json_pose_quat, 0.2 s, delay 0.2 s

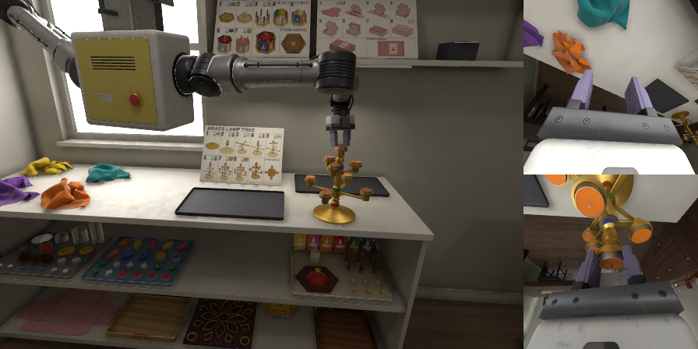R 324 -625 298, -22 -13 -97, 50 -87 0, 37. L 290 460 382, 0 0 -100, 60 -80 0, 52. Base. Camera -802 -692 570, 89 30 -35, 32 -95 1
{"right": {"position": [0.324, -0.625, 0.298], "rotation": [0.036, 0.958, 0.254, -0.127], "gripper": 0.037}, "left": {"position": [0.290, 0.460, 0.382], "rotation": [0.000, -0.948, -0.319, -0.002], "gripper": 0.052}, "base": [0.000, 0.000, 0.000]}

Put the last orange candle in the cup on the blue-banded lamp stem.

{"right": {"gripper": 0.052}}
